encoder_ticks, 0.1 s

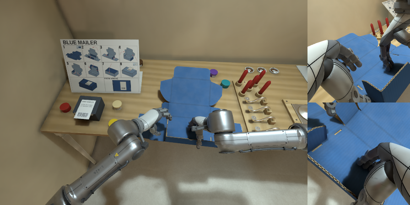R joints 78 24 -82 102 57 -75 93, 577 113 36, -30 9 -95, 95 13 -29, 95, tips 10 -4 134, 25 106 135, 7 107 135, -11 107 131. L joints 20 67 -27 122 70 -34 19, 597 257 94, 15 -45 -88, -81 46 -37, 66, tips 12 -8 134, 25 -91 135, 7 -91 135, -11 -91 131. Torso joints 596. Base. Camera 253 273 743, 59 5 -81, 7 -100 -1
2931,2322,1115,3213,2700,1197,3112,95,10,-4,134,25,106,135,7,107,135,-11,107,131,2271,2815,1746,3441,2843,1658,2259,66,12,-8,134,25,-91,135,7,-91,135,-11,-91,131,596,0,0,2048

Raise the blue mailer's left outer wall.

2919,2316,1116,3191,2735,1211,3086,97,10,-2,134,24,107,135,7,117,137,-12,107,131,2131,2732,1854,3474,2582,1663,2402,65,12,-10,134,25,-91,135,7,-91,135,-11,-92,131,596,0,0,2048
